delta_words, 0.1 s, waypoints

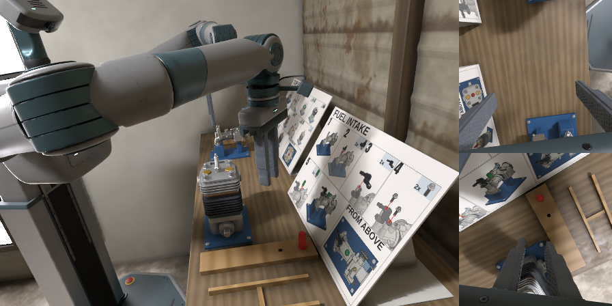R 51 304 557, 0 100 1, -55 0 -83, 30. L -20 270 917, 0 100 -1, -100 0 -7, 126. Base. Camera 493, -5 39 92, 99 13 0

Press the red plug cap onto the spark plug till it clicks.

R right 42 down 49 near 31 ccw 26 L right 0 tipaway 0 B500500500
